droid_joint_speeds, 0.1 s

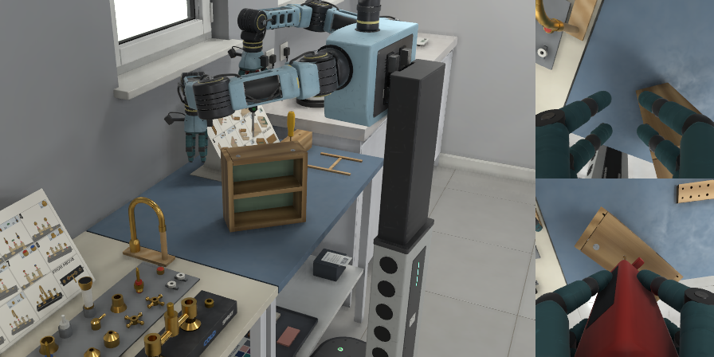R joints 98 5 -85 91 -83 95 -2, 395 68 1263, 1 0 -100, -3 -100 0, 21, tips 19 -19 130, 19 19 130, -19 17 130, -19 -16 130. L joints 81 60 -93 105 83 -81 169, 461 265 1111, 0 0 -100, 54 -84 0, 25, tips 19 21 131, 19 -20 131, -19 -21 131, -19 21 131. Torso joints 925. Base. Camera -684 1607 1869, 50 -75 -43, -83 -55 0

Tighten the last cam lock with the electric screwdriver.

[0.01, -0.01, 0.00, 0.01, 0.00, 0.00, 0.02, 0.94, 0.000, 0.000, 0.000, 0.000, 0.000, 0.000, 0.000, 0.000, 0.000, 0.000, 0.000, 0.000, 0.00, 0.03, 0.00, 0.03, 0.00, 0.00, 0.00, 0.78, 0.000, 0.000, 0.000, 0.000, 0.000, 0.000, 0.000, 0.000, 0.000, 0.000, 0.000, 0.000, 0.000, 0.113, -0.057, 0.36]
